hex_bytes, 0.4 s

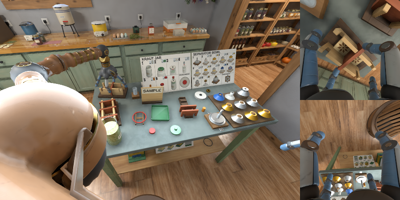R 607 459 144, 0 100 0, -79 0 61, 195, tips 0 -110 179, 109 0 179, 0 109 179, -109 0 179. L -311 611 796, 0 100 0, -3 0 -100, 111, tips 0 65 179, 116 0 177, 0 -65 178, -125 0 174. Base. Head 37 44. Camera 690, 0 70 72, 100 0 0

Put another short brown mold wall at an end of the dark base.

8008008008008008000008008008008008008008008008008008008008047FC66C7FC8038395DE80085080093680074B8007B180073480075B800800800800800
